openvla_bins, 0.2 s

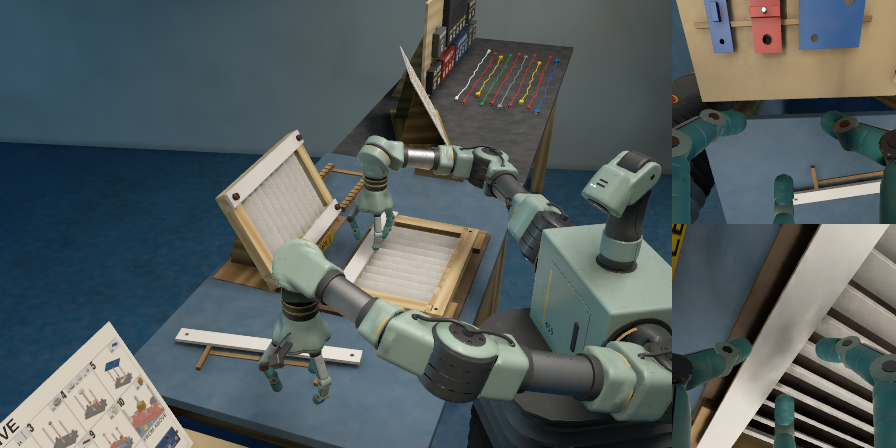R 95 36 1925, -2 87 49, 93 19 -30, 60, tips 0 -38 147, 32 19 146, -32 19 147. L -56 268 1253, 0 87 50, -99 6 -11, 68, tips 0 42 147, 37 -21 146, -36 -21 146. Base. Camera 1886, 0 -87 -50

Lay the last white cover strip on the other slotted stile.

117 133 110 128 144 137 117 128 126 128 130 129 128 126 129 128 128 128 128 128 128 128 123 128 128 128 128 128 128 128 128 128 128 128 128
